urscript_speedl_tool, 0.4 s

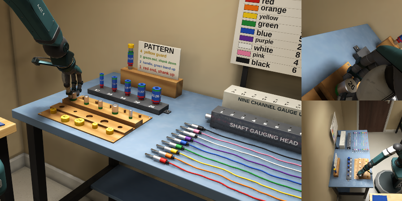R -262 463 1156, 2 100 2, 28 -2 96, 21, tips 15 29 125, 24 65 126, 6 65 125. Base. Camera 505, 2 38 92, 100 -5 0

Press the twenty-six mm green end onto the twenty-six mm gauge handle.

speedl(in_tool([-0.003, 0.003, -0.038, 0.00, 0.00, 0.00]), a=5)
rq_move(247)
set_thumb([0.002, 0.035, -0.011])
set_index([-0.004, -0.019, -0.005])
set_middle([-0.003, -0.018, -0.007])
set_base([0.000, 0.000, 0.000])
